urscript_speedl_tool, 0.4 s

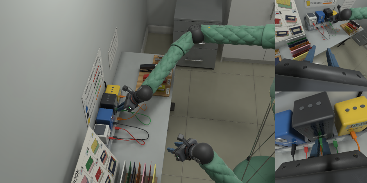R -153 1615 1410, -71 70 11, 16 1 99, 11. L 123 1412 989, -51 62 59, 76 0 66, 36. Base. Camera 1724, -2 72 69, 100 3 0

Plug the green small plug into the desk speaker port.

speedl(in_tool([0.004, 0.000, -0.015, 0.00, 0.01, -0.01]), a=5) # right
rq_move(195) # right
speedl(in_tool([0.000, 0.001, -0.001, 0.00, 0.00, 0.00]), a=5) # left
rq_move(171) # left
set_base([0.000, 0.000, 0.000])
